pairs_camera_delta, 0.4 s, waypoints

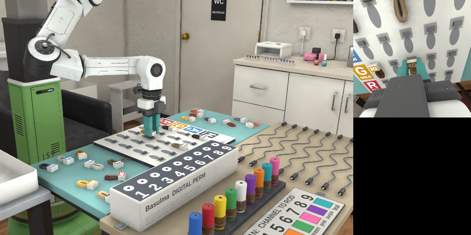R -87 48 1304, -1 95 31, -64 23 -73, 24. Base. Camera 494, 2 -95 -31

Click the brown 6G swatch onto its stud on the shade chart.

position x=+1 y=+8 z=+3 grip=-23 | base forward=+0 left=+0 turn_left=+0.0
